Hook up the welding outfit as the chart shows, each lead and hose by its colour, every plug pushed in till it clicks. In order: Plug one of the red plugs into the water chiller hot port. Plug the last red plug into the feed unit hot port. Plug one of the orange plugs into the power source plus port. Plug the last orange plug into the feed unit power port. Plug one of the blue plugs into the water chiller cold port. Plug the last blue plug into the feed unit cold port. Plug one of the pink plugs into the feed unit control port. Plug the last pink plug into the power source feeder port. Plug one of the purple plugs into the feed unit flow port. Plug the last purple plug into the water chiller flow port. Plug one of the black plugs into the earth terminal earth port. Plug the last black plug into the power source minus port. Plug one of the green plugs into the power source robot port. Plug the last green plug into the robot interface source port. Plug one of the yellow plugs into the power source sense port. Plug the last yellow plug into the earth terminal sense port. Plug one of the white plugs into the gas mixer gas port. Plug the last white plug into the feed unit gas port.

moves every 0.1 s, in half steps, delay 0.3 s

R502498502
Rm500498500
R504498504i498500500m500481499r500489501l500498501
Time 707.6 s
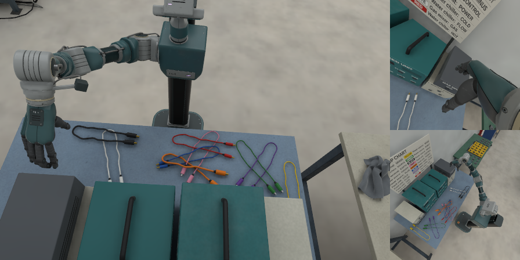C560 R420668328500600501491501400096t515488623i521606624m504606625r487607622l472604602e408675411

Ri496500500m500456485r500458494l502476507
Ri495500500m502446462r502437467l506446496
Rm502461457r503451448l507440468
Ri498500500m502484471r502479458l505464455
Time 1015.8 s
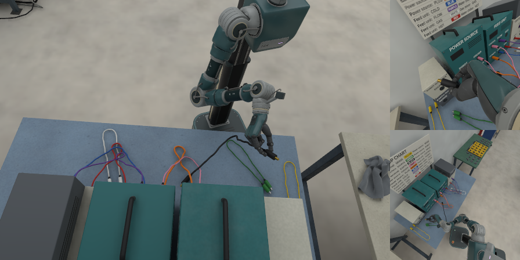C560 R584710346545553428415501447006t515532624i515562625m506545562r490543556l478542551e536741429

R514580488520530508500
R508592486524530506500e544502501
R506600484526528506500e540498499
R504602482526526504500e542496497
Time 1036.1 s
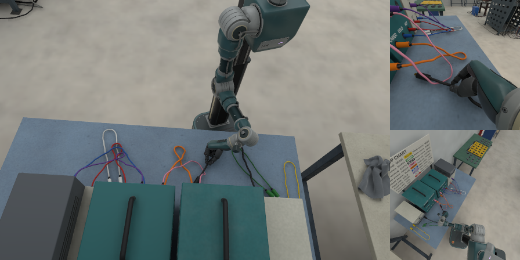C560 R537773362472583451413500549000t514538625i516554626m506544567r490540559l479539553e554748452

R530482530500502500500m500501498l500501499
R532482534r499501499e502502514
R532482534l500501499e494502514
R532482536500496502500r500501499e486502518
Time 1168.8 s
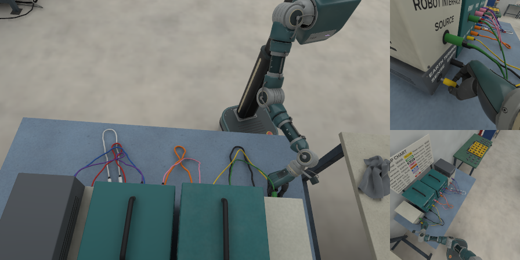C560 R607771321502587450400497492004t518534624i515562625m507545563r490543556l478542551e606732427

R500496494
R502498496
R502498498t501516495i503484495
Rt502519493i503481493
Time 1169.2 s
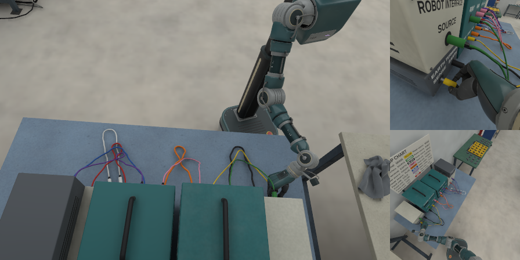C560 R607770319502587451400497492004t517534624i515562625m507545563r490543556l478542551e607731425

Rt502522492i504478492
Rt503524490i505475490
Rt504529487i506471487
R502496498500502500500t504530487i506470486
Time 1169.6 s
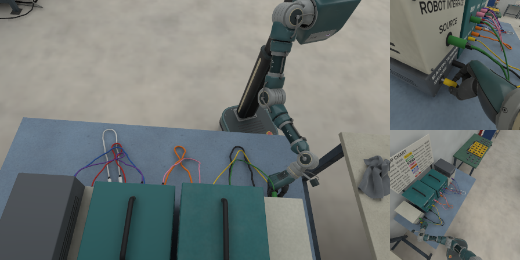C560 R607770319501587451400497492004t516535624i515562625m507545563r490543556l478542551e607730425

R504494498500504500500
R506494498498504500500
R506494498498506500500
hold
R504494496
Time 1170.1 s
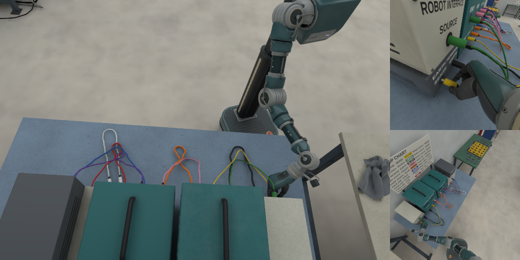C560 R607770319501587451400497494003t516535624i515561625m507545563r490543556l478542551e607730424

hold
hold
R502496498498500500500
hold
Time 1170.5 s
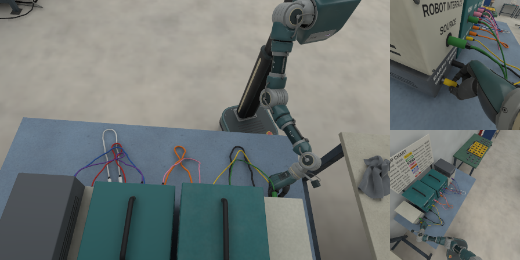C560 R607770319499587451400497497003t516536624i515562625m507545563r490543556l478542551e609729423

hold
R504494496
R504494494
R506494492
R506494490
R506494488
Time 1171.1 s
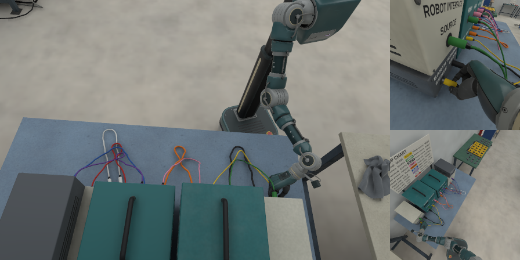C560 R607770318499587451400497497003t516536624i515562625m507545563r490543556l478542551e609729423

R506496484
R508496482
R508494482
R508494482
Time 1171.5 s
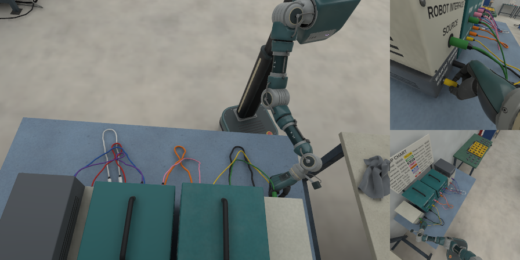C560 R607770318499587451400497498003t515536624i515562625m507545563r490543556l478542551e610728421

R508496480t505528487
hold
hold
R506496486
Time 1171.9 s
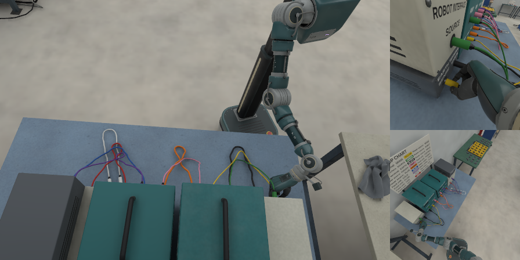C560 R608770317498587451400497498003t511537623i515563626m507545563r490543556l478542551e611726420

R506496486498498500500
hold
hold
R508498486
R508500486
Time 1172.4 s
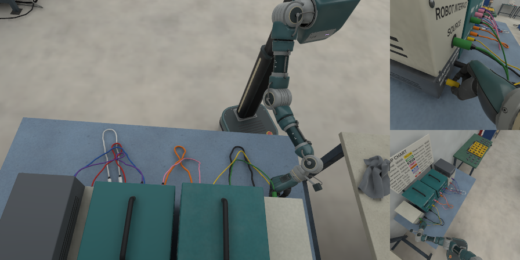C560 R608770316498587452400497498002t510537623i515564626m507545563r490543556l478542551e611726420

R508502486
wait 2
R508500484
R508498484
R508496484
R508492484
R508490484
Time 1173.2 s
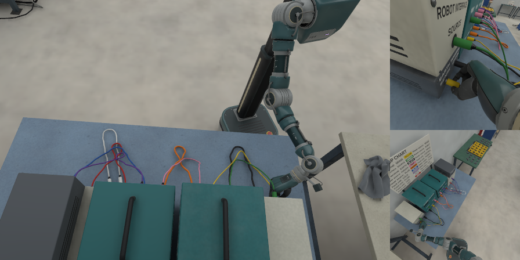C560 R608770316498587451400497499002t510538623i515564626m507545563r490543556l478542551e611726419

R508490484
hold
hold
R508496490
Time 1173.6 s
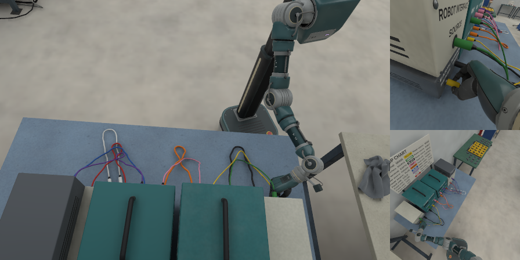C560 R608769315498587451400497498002t509538623i515564626m507545563r490543556l478542551e611725419

R508498490
hold
R508498490
hold
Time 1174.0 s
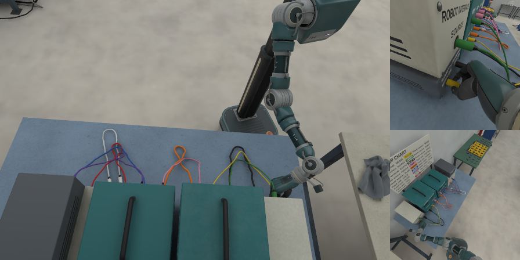C560 R608769315498587451400497499002t509538623i515564626m507545563r490543556l478542551e612725419

hold
R504498498
R502496504t507521492i505474490
R502496504t501507498i501491498
Rt498500500i497500500
Rt497499499i494501499
Rt500498499i499501499
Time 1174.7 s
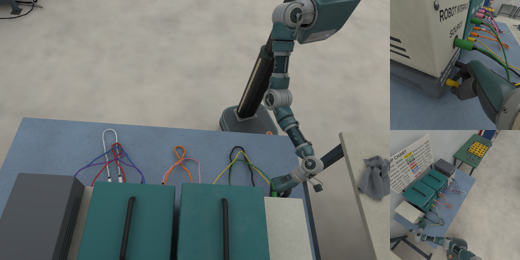C560 R608770316498587451400497498003t512537623i521564626m507545563r490543556l478542551e611726420

Ri500501499
Rt501493501i500503500m500500502r500499501l500499501
Rt503490501i500506499m500499505r500499502
R500498504t504491501i500504499m500500506r500498506l501498505
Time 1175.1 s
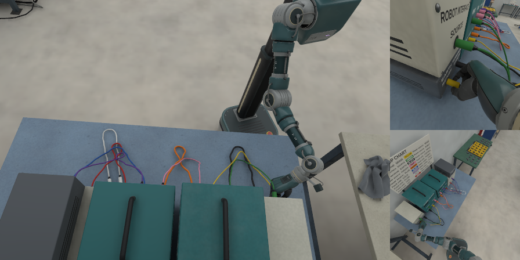C560 R608769315499587451400497497006t510535623i515568626m507545563r490543556l478542551e611727420

Ri500500499m499500506r500499504l501499504
R500496504t502497501m499500505r500498504l501498504
R506488512i500498501m500500502r500498503l501498503
R512476522m500500502r500499503
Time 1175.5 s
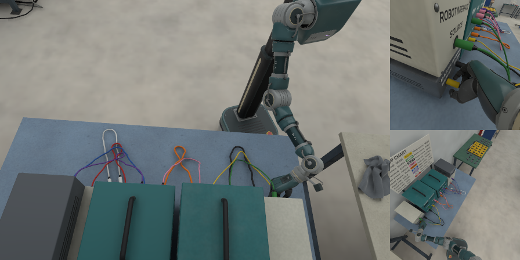C560 R608769315499587451400497497017t512527624i515572625m507545567r490541559l478540553e611727420

R516464530t501500500i500498500m500500502l500500502e486510512
R518458536r500501502e480512514
R516454548498502498500e482518524
R514452560496504498500m500499501l500501501
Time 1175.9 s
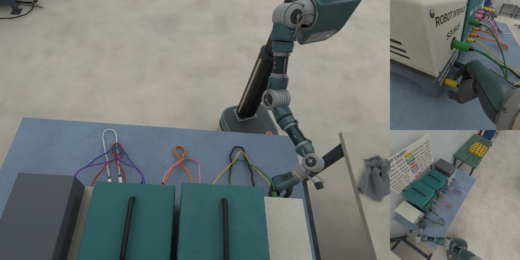C560 R609766318499587450400497497019t514523625i515571626m506544572r490539564l479538558e609729423

R509448572492504498500r500500501
R507448580492504496500
R499450584494504496500m500500501
R489450584496504498500
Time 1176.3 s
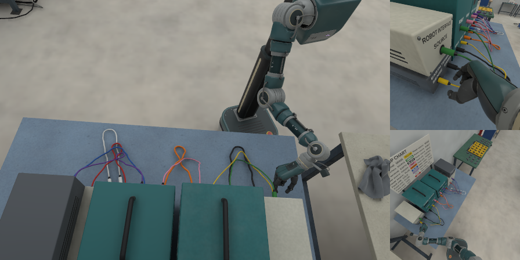C560 R612757327499586449400498499018t515524624i515570625m506544573r490540565l479538559e606732427

R479452584496504500500
R473452582e482520544
R469454580e498522548
R467454578e498518544
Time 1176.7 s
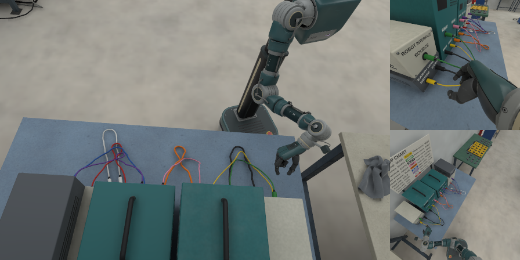C560 R611745346500583444400501502018t515524624i515570625m506543574r490540566l479539559e601740440

R471460570
R478468556
R488482532
hold
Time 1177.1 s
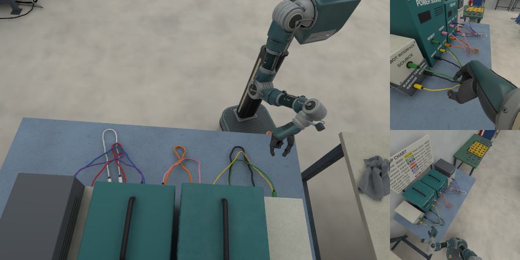C560 R604735362500583444400501502018t515524624i515570625m506543574r490540566l479539559e599744450

hold
hold
hold
hold
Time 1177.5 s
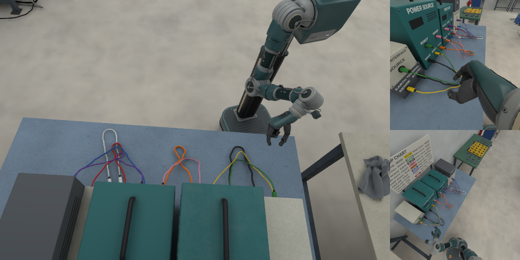C560 R602732367499583444400501503018t515524624i515570625m506543574r490540566l479539559e598744451

B500499500
B498494500
R500498502 B496488500
B493480500
B491474499
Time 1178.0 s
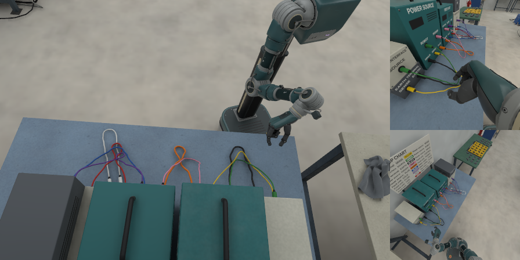C560 R602732367499583444400501503018t515524624i515570625m506543574r490540566l479539559e597744451

B489468500
B488463500
B486457500
B484453499
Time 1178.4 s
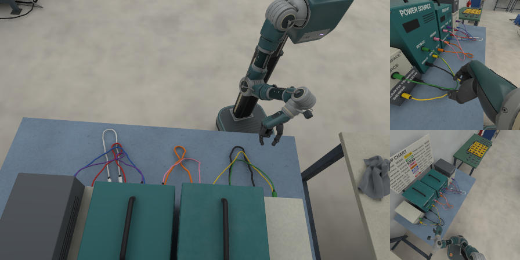C560 R590732368499583444400501503018t515524624i515570625m506543574r490540566l479539559e586744452

B483450500
B482448500
B482446500
B481445499
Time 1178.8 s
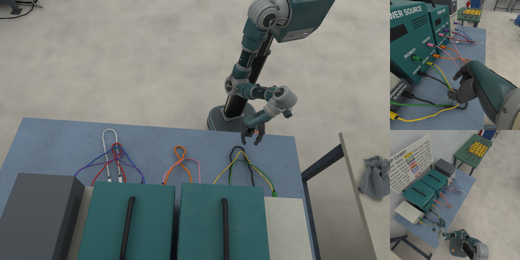C560 R570732368499583444400501503018t515524624i515570625m506543574r490540566l479539559e566744452

B481444500
B481444500
B482446500
B482448499
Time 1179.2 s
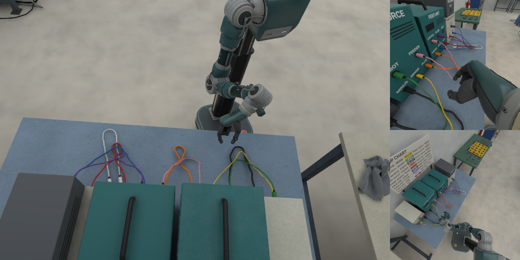C560 R545732368499583444400501503018t515524624i515570625m506543574r490540566l479539559e541744452

B483451500
B485455500
B486459500
B488464500
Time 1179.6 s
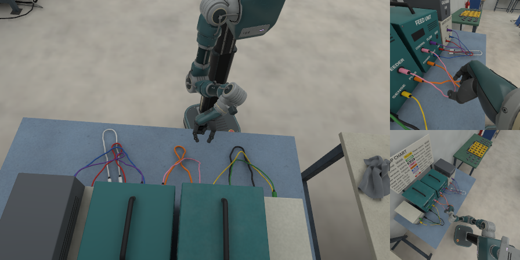C560 R521732369499583444400501503018t515524624i515570625m506543574r490540566l479539559e518744453

B490469500
B492475500
B493482500
B496489500
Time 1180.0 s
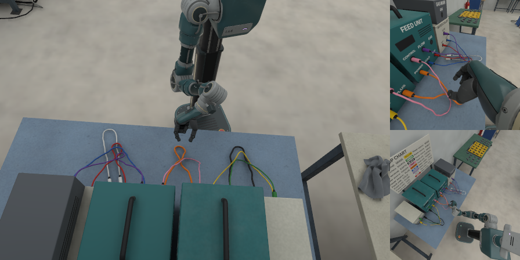C560 R505732369499583444400501503018t515524624i515570625m506543574r490540566l479539559e501744453

B498495500
hold
hold
hold
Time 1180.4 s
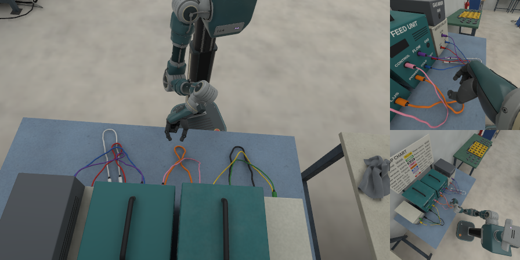C560 R499732370499583444400501503018t515524624i515570625m506543574r490540566l479539559e495744453

hold
hold
Rt500497501i500504501
Rt500487502i499516502
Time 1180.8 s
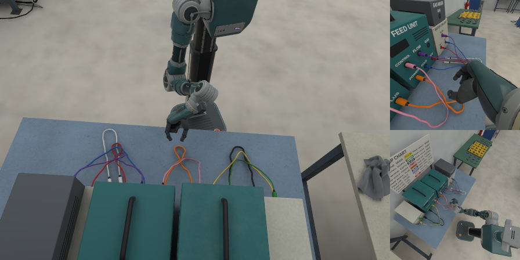C560 R499732369499583444400501503018t515524624i515570625m506543574r490540566l479539559e495744453

Rt500475501i500527500
Rt500470498i500528497
Rt500477497i501519497
hold
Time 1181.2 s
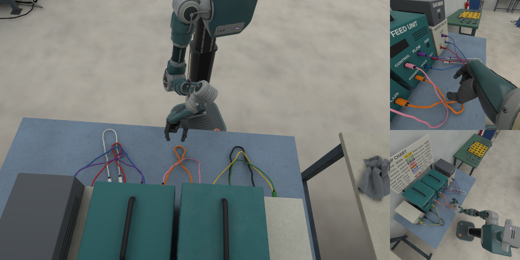C560 R499732369499583444400501503040t515510626i514587627m506543574r490540566l479539559e495744453

hold
hold
hold
hold
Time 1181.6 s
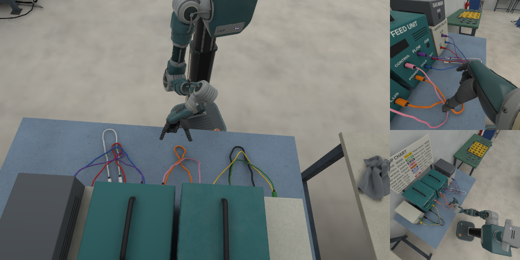C560 R499732369499583444400501503072t515488623i515605624m506543574r490540566l479539559e495744453

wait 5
B500499500
B497493500
B493482500
B488470500
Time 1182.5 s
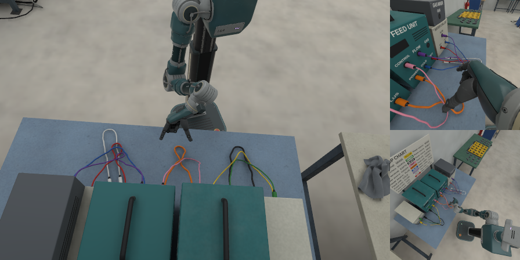C560 R499732369499583444400501503072t515488623i515606624m506543574r490540566l479539559e495744453

B484460500
B482455500
B482454500
B483457500
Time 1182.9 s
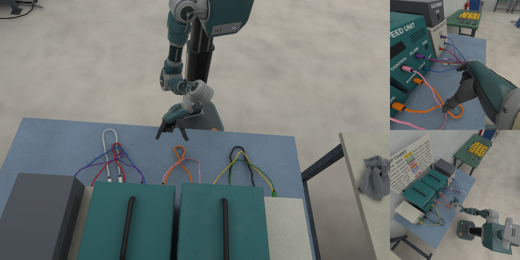C560 R490732370499583444400501503072t515488623i515606624m506543574r490540566l479539559e483744454

B485464500
B489474500
B495486500
hold
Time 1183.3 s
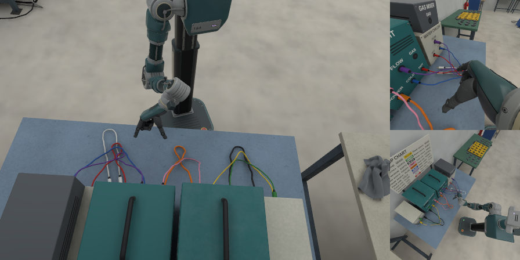C560 R469732371499583444400501503072t515488623i515606624m506543574r490540566l479539559e464744456

hold
hold
hold
hold
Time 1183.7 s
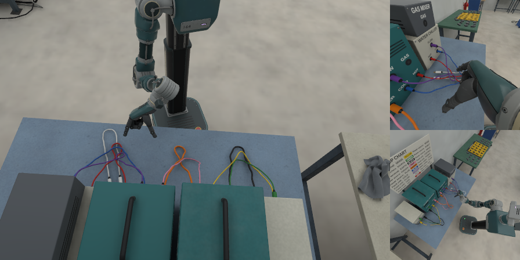C560 R464732372499583444400501503072t515488623i515606624m506543574r490540566l479539559e460744455

hold
hold
hold
hold
